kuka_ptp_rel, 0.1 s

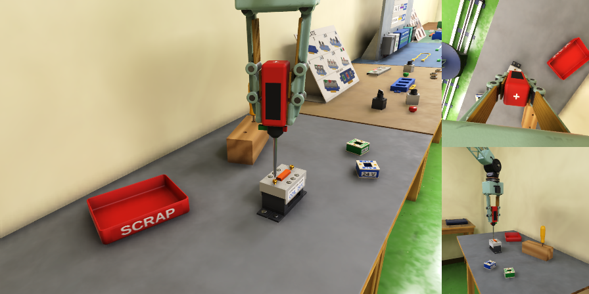R joints -28 46 78 0 55 -80, 846 426 219, 1 0 -100, 95 31 1, 41. Torso joints 161. Base. Camera 575 903 393, 59 -70 -41, -78 -62 -6

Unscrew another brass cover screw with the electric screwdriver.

PTP_REL {A1 0.62, A2 -0.11, A3 -1.09, A4 0.02, A5 1.19, A6 -0.63}
GRIP(30.2)
